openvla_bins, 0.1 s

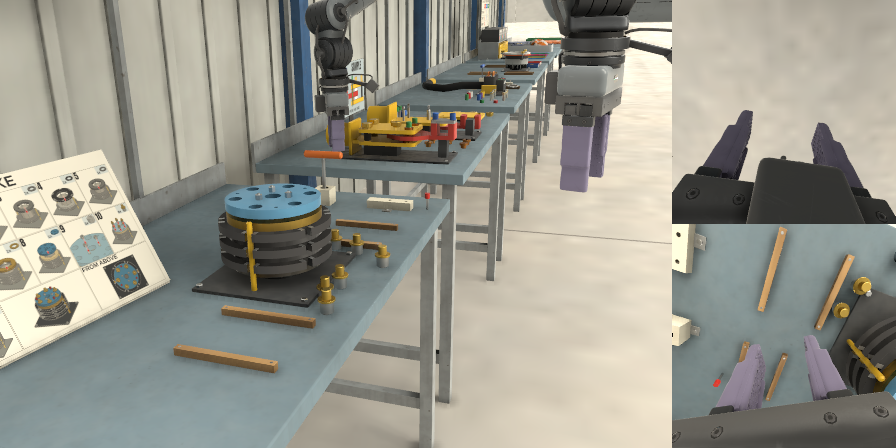R 1 -189 1521, 4 95 32, 14 31 -94, 42. L 285 -59 747, 3 95 32, 56 -28 78, 64. Base. Camera 523, -3 -95 -32

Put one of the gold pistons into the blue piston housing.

128 131 127 128 125 127 114 128 128 128 128 128 128 174 128 128 128
